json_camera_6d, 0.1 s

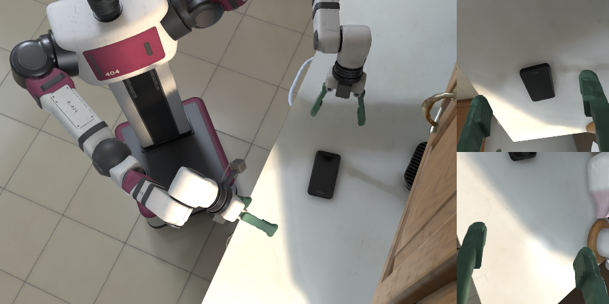R 66 143 1266, 69 36 63, 46 45 -76, 100. L 266 -91 1363, -4 72 70, 96 21 -17, 100. Camera 1355, -8 -38 -92
{"right": {"position": [0.066, 0.143, 1.266], "rotation": [0.556, -0.819, -0.143, 0.464, 0.449, -0.764], "gripper": 0.100}, "left": {"position": [0.266, -0.091, 1.363], "rotation": [0.265, -0.666, 0.698, 0.963, 0.211, -0.165], "gripper": 0.100}}

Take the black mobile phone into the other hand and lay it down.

{"done": true}
